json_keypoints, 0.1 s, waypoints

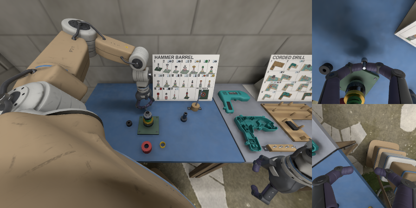R 342 -157 100, 0 0 -100, -99 -12 0, 46, tips 0 -32 130, 0 31 131. L 341 387 47, 0 0 -100, 95 -30 0, 4, tips 0 11 129, 0 -10 130. Base. Head 43 48. Camera 79 55 541, 49 46 -74, 68 -74 0
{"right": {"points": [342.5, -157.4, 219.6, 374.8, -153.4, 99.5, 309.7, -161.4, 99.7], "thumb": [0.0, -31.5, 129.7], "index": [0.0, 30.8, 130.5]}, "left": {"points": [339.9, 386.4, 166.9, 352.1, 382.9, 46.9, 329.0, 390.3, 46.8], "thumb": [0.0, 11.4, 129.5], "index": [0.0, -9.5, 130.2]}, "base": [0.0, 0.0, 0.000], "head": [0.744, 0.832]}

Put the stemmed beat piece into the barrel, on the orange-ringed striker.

{"right": {"points": [342.4, -159.1, 219.7, 374.6, -153.6, 99.6, 309.5, -161.6, 99.7], "thumb": [0.0, -31.4, 129.8], "index": [0.0, 30.9, 130.4]}, "left": {"points": [287.8, 341.5, 252.5, 297.9, 339.1, 132.6, 278.9, 345.3, 132.5], "thumb": [0.0, 7.1, 127.4], "index": [0.0, -3.5, 126.8]}, "head": [0.742, 0.833]}
